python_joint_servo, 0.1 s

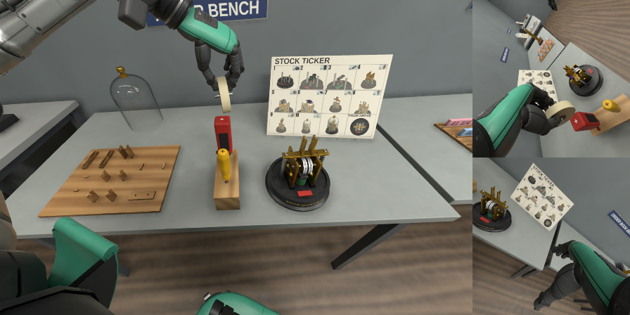R joints 27 67 21 120 83 -100 6, 417 -360 1098, 0 -1 -100, 94 35 0, 96, tips 15 -12 123, 21 106 124, 4 106 125, -13 107 122, -28 104 102. L joints 114 72 -79 112 106 -73 -25, 478 225 1121, 23 12 -97, -44 90 0, 14, tips 16 -32 125, 21 -62 125, 3 -60 125, -12 -58 122, -28 -57 109. Torso joints 230. Base. Head 24 38. Camera 140 35 1282, 62 32 -71, 40 -92 -6
right.servo_j([0.478, 1.163, 0.367, 2.095, 1.451, -1.742, 0.103])
right.gripper.move(0.096)
right.move_thumb(0.015, -0.012, 0.123)
right.move_index(0.021, 0.106, 0.124)
right.move_middle(0.004, 0.106, 0.125)
right.move_ring(-0.013, 0.107, 0.122)
right.move_little(-0.028, 0.104, 0.102)
left.servo_j([1.983, 1.257, -1.374, 1.961, 1.848, -1.267, -0.438])
left.gripper.move(0.014)
left.move_thumb(0.016, -0.032, 0.125)
left.move_index(0.021, -0.062, 0.125)
left.move_middle(0.003, -0.060, 0.125)
left.move_ring(-0.012, -0.058, 0.122)
left.move_little(-0.028, -0.057, 0.109)
torso.move(0.230)
base.move(0.000, 0.000, 0.000)
head.move(0.413, 0.668)

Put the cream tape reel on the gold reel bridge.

right.servo_j([0.480, 1.164, 0.367, 2.093, 1.453, -1.742, 0.103])
left.servo_j([2.039, 1.103, -1.417, 1.940, 1.802, -1.238, -0.300])
left.gripper.move(0.000)
left.move_thumb(0.016, -0.051, 0.119)
left.move_index(0.021, -0.054, 0.123)
left.move_middle(0.004, -0.052, 0.122)
left.move_ring(-0.013, -0.057, 0.121)
left.move_little(-0.028, -0.058, 0.109)
